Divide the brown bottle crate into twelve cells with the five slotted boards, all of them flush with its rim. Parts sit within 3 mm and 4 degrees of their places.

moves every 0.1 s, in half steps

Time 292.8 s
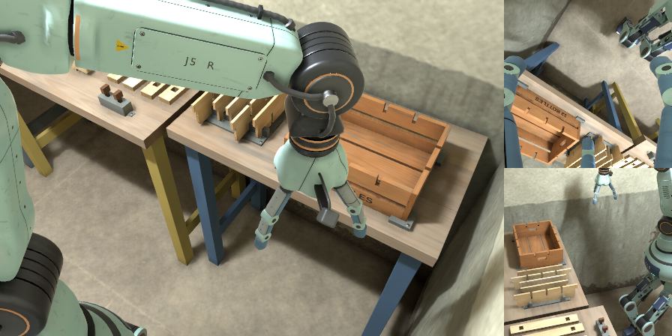C549 R516630341500600500408500539142t500418647i571541647m429541647e432550335

Rt500501500i499500500m501500500
R498504509t500512500i490494500m510494500
R494512520
R486522542500502500500t500511499i491495499m509495499
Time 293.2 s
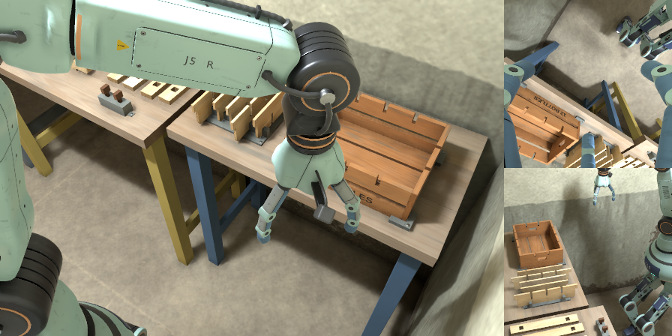C549 R516632343500600500408500539129t500428647i563536647m437536647e432550335

R479534566500504500500t500507499i491495499m509495499
R474544581500506500500t500506500i490495500m510495500
R471548588500506500500t500505500i490494500m510494500
R471548588500504500500t500506500i489494500m511494500
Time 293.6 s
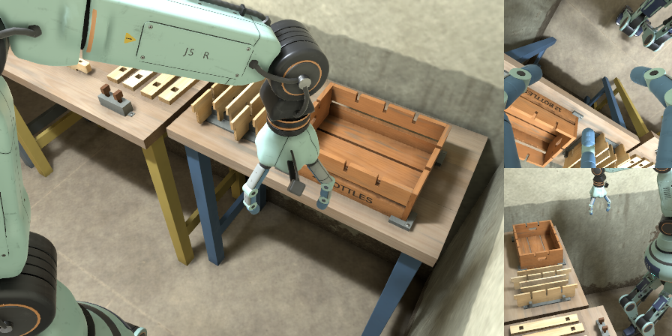C549 R509642362500600499410500543105t500436647i551530647m449530647e432551338

R471548588500504502500t500507500i490494500m510494500
R473546587500506502500t500508500i490494500m510494500
R473548587500506500500t500508500i490494500m510494500
R471548588502504500500t500508500i490494500m510494500
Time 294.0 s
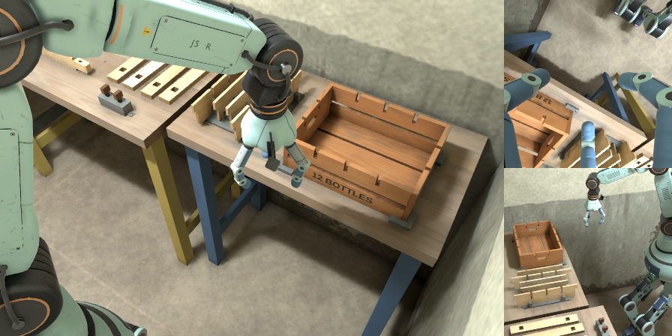C549 R503652381499600498412500547080t500446646i539523647m461523647e435553343

R469548588502504500500t500509500i490494500m510494500
R471546588500506502500t500509500i490494500m510494500
R471546588500506502500t500512500i490494500m510494500
R471544589502504500500t500512500i489494500m511494500
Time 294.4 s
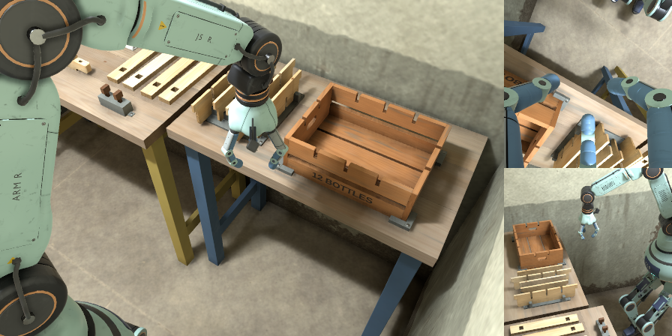C549 R497661398499600497413500550058t500456647i529517647m471517647e439557351

R471540589502504500500t500512500i490494500m510494500
R471536588500506502500t500512500i495497500m505497500
R473532587500506502500t500512500i496497500m504497500
R475524579500504500500t500509500i499499500m501499500
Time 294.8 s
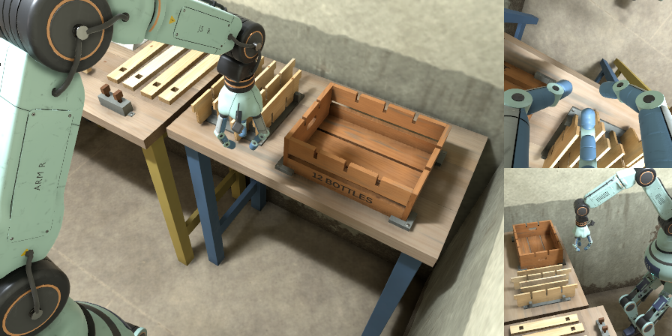C549 R490670419498600496415500553033t500473647i520511647m480511647e443563362

R478518564502504500500t500506497i488493495m512493495
R484514544t500504500i499500500m501500500
R491508528t500508497i489494495m511494495
R495504515t500516494i483490490m517490490
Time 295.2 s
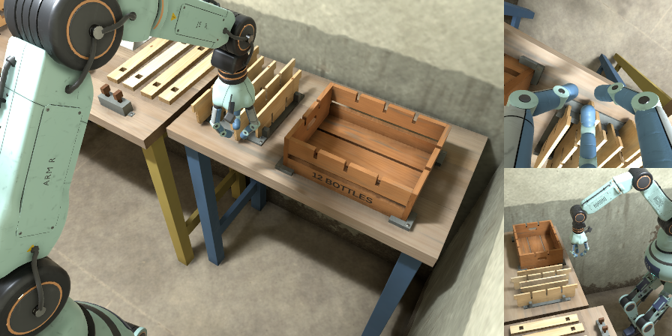C549 R487672428498600497416500555016t500481645i513507644m487507644e444568369

R499502504500500500500t500501500i499499500m502499500
R500500500t500495503i510506504m491506504
Ri512508506m488508506
hold
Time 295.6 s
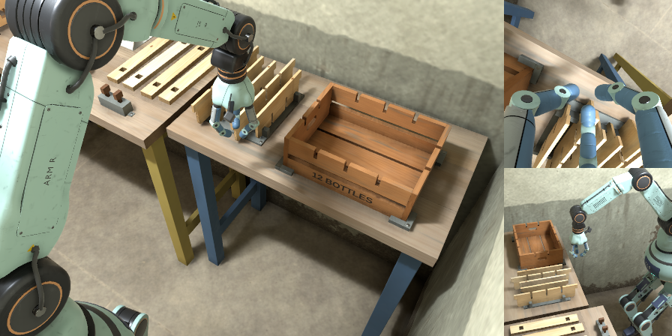C549 R487672428498600497416500555023t500479646i517509646m484509646e444568369

B504501500
B515503500
B530505500
B544508500
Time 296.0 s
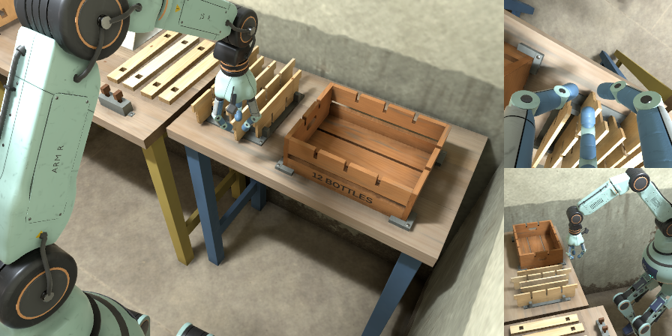C549 R489672436498600497416500555026t500479646i518510646m482510646e445568375

B553510500
B556511500
B555510501
B549509501
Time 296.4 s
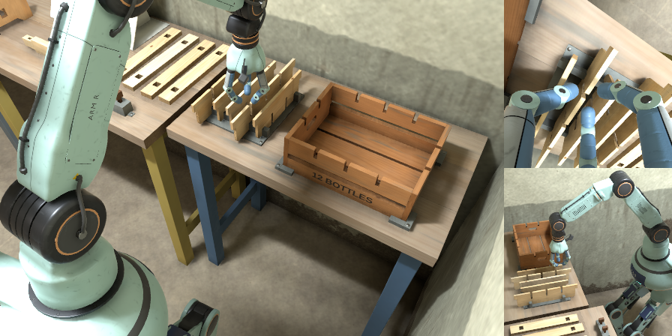C549 R494673461498600497416500555026t500479646i518510646m482510646e450568399

B539507500
B526505500
B511502500
hold
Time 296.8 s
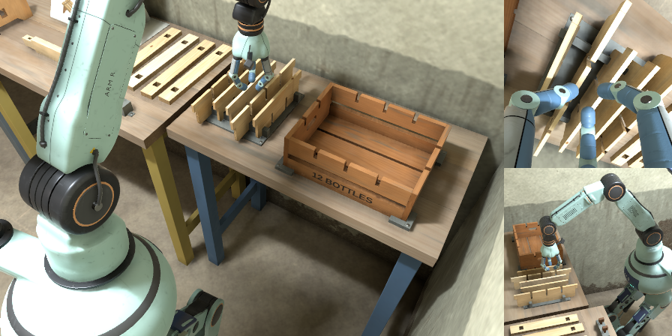C549 R496673471498600497416500555026t500479646i518510646m482510646e453568411

hold
hold
hold
hold
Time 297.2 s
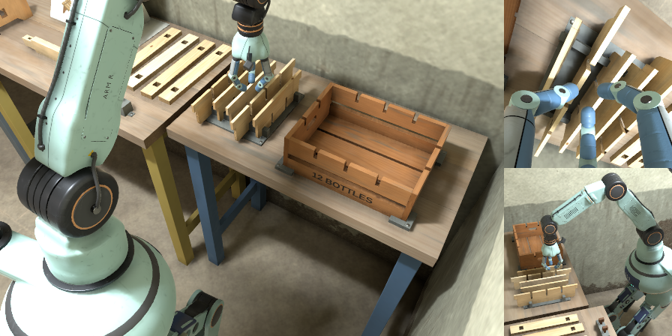C549 R496673470498600497416500555026t500479646i518510646m482510646e453568410

hold
R502514498
R503528495
R503538495
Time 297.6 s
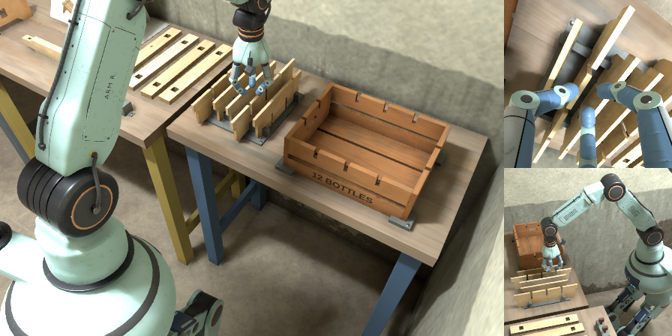C549 R496676469498600497416500555026t500479646i518510646m482510646e454569411

R503542495500502500500t500505500i496498500m504498500
R502540498
R500536498i496498500m504498500
R500526500t500505500i496498500m504497500
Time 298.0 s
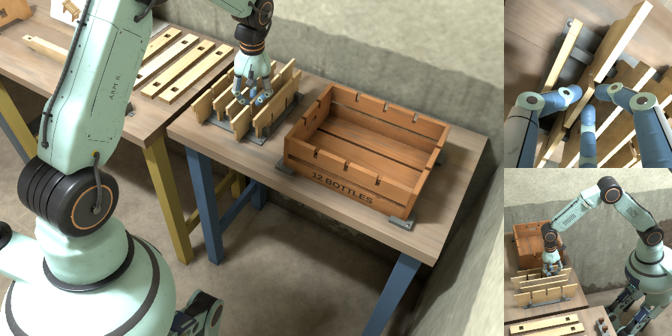C549 R497685469498600497417500555017t500484646i515508647m485508647e456572414

R500518500i496498500m504497500
Rt500505500i496498500m504497500
Rt500499500i496497500m505497500
R500500500i500499500m505497500
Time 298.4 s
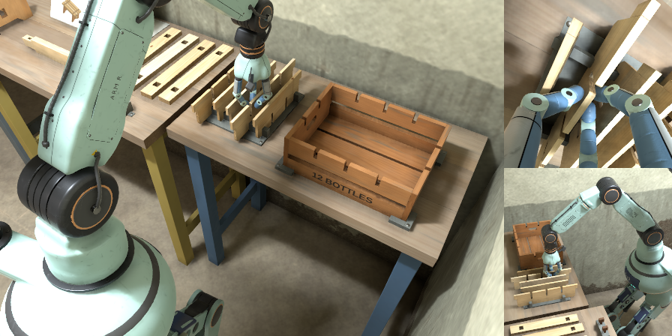C549 R497686469498600497417500555012t500486647i511507647m489507647e456573415

Rt500507497i493495496m508495496
Rt500519490i481488486m519488485
Rt500528483i471483475m528483474
Rt500529482i472482475m527482474
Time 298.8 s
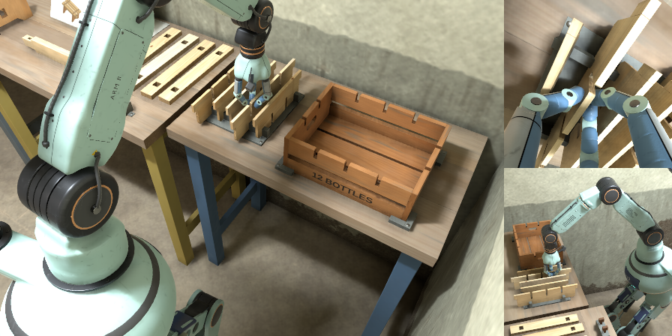C549 R497687469498600497417500555003t500487646i506505644m495505644e456573415

Rt500528482i473483475m525482476
Rm526482475
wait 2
R500492500504500497500
R500482500507500496500
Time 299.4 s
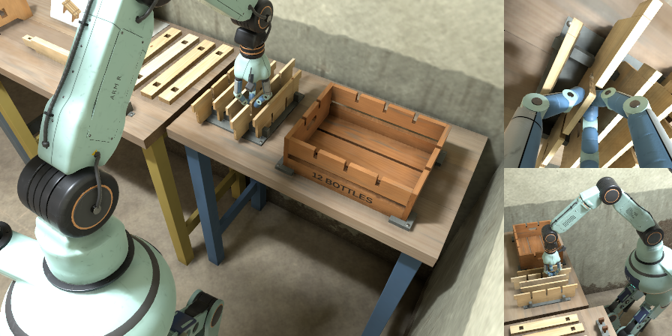C549 R497686469499600498417500555002t500488646i506506644m496506644e456572414

R498464498509500494500
R498444498513500491500
R498420498509500492500
R502400500i474482476
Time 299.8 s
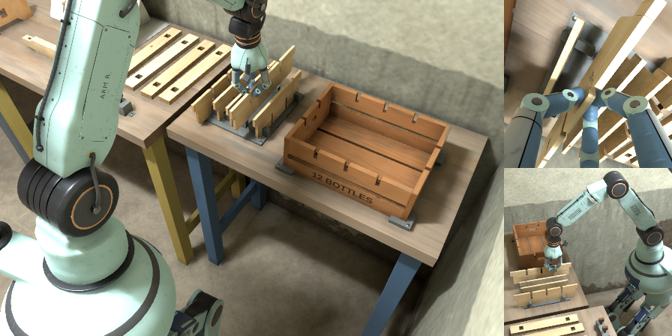C549 R497674469504600505417501555002t500488646i506506644m496506644e451565407

R510398498500506500500
R521408494500514502500
R536434487500524502500
R547464482500532500500
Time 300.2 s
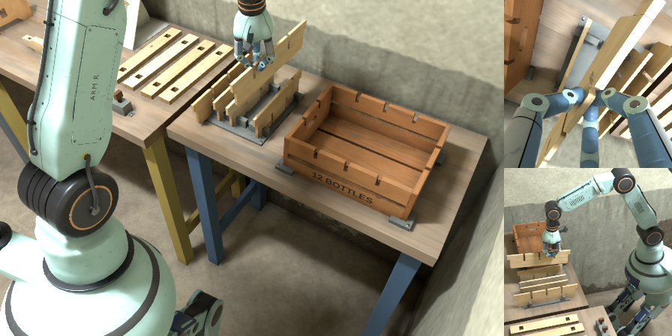C549 R501655467504600505423500564002t500488646i506506644m496506644e448560401

R555486481500536500500
R556496483500536500500
R556502483500536500500
R556500483500536498500
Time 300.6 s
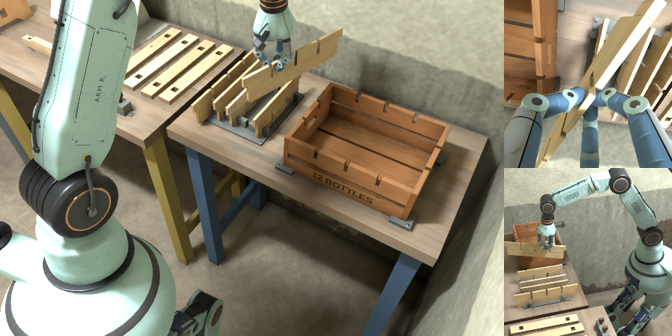C549 R513653463505600504443500582002t500488646i506506644m496506644e453563402

R556500483500536498500
R556500485500536500500
R558500484500536500500
R560500484500536500500
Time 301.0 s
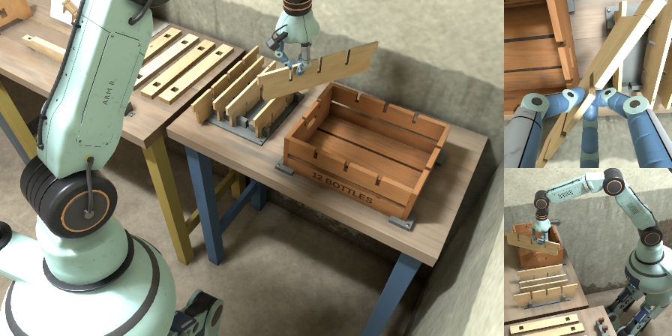C549 R524653460506600502464500593002t500488646i506506644m496506644e460567403

R560500484500536498500
R560500484500536498500
R562500485500536498500
R562500485500536500500
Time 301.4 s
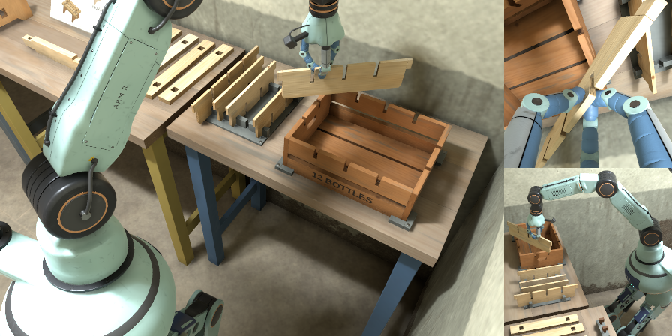C549 R539653457506600500495501600002t500488646i506506644m496506644e468573405

R562500485500536500500
R562500485500536498500
R562500485500534498500
R560502486502532500500
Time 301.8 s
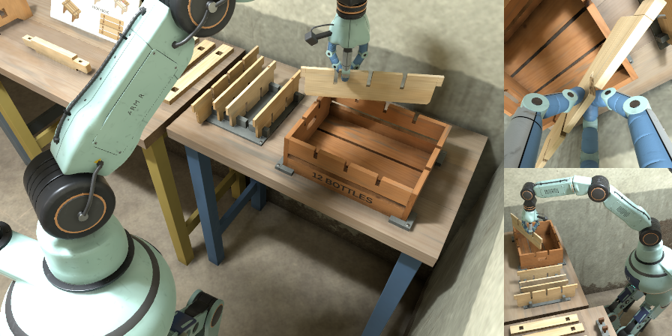C549 R553653453506600498522501598002t500488646i506506644m496506644e478582406

R553506487502528500500
R541510490500522498500
R524514495500514498500
R508516498
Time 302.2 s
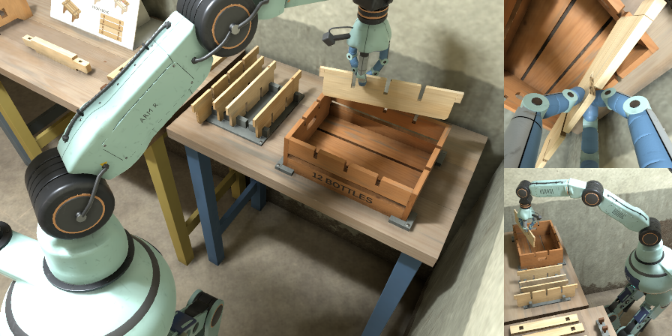C549 R562655451506600497538501592002t500488646i506506644m496506644e485590407

R502510500
hold
hold
R498508500498500502500
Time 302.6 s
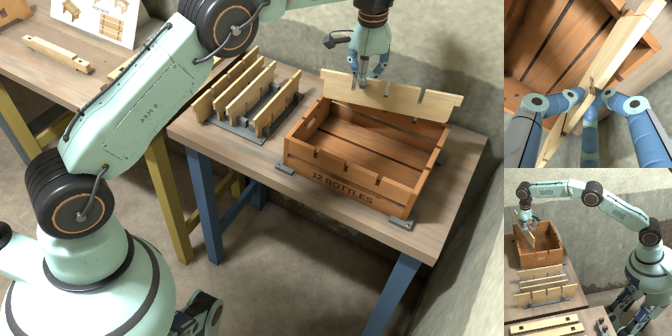C549 R562657451506600497538500592002t500488646i506506644m496506644e485590407

R498518500499502504500
R500532502499502504500
R500542500
R498546500
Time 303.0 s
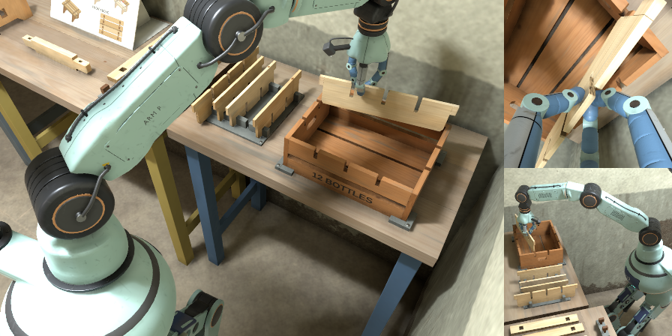C549 R562663451503600496539502592002t500488646i506506644m496506644e487593408

R498546500
R497542496500506500500
R495532495500512500500
R492518489500516500500
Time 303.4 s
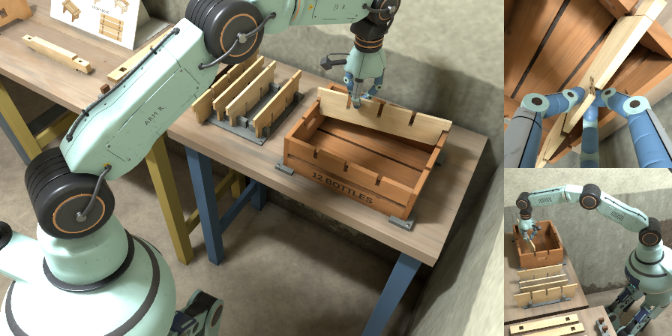C549 R561672451503600496543502590002t500488646i506506644m496506644e487594408

R489508486500520500500
R491506487502518502500
R494508491502514502500
R497508495500508502500
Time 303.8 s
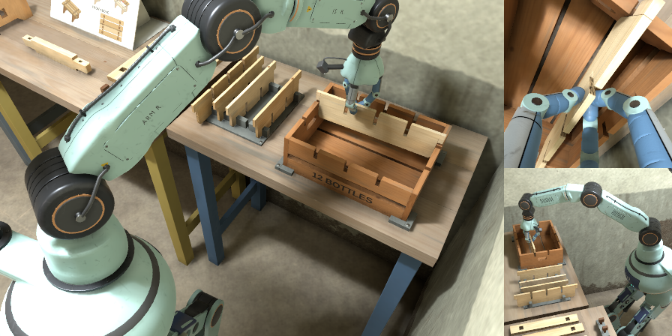C549 R560674448501600497553502585002t500488646i506506644m496506644e486592407

R497506496500506502500
hold
R500504498500502500500
R500506500
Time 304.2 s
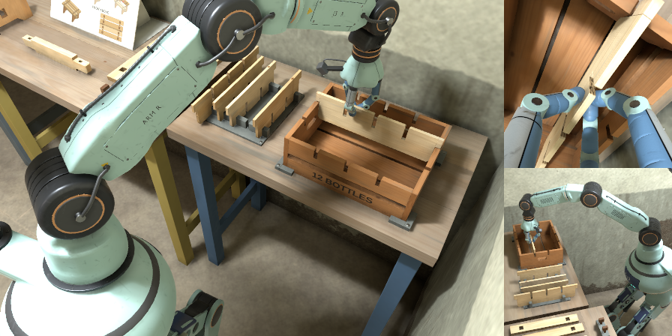C549 R559675448500600497557502582002t500488646i506506644m496506644e487592407

R500510500
R498514502500498498500
R498518502497498496500
R498518502
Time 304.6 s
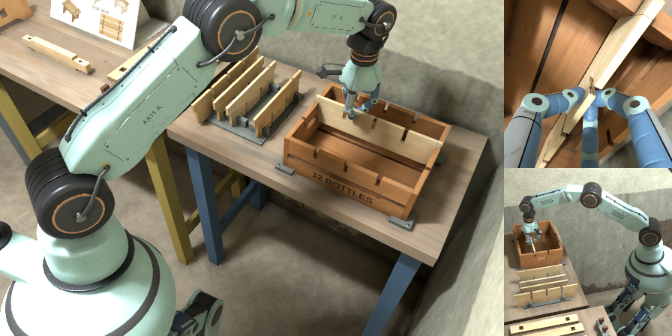C549 R559678448501600497556502583002t500488646i506506644m496506644e487592407

R498518502
R498514500500500498500
R498510500
R500504500
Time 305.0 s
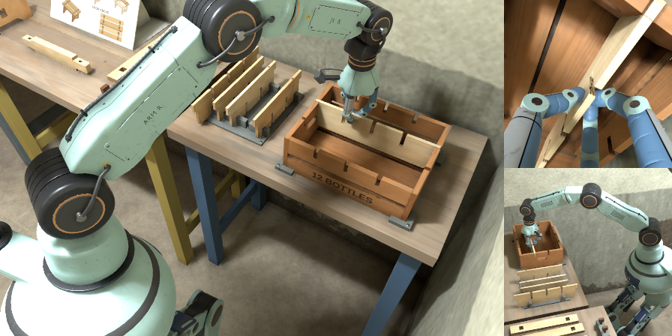C549 R559682448503600496556502583002t500488646i506506644m496506644e487593408

hold
hold
Rt500514492i485490489m514490489
R500500500t500501500i499500500m501500500
Rt500498500i502501500m498501500
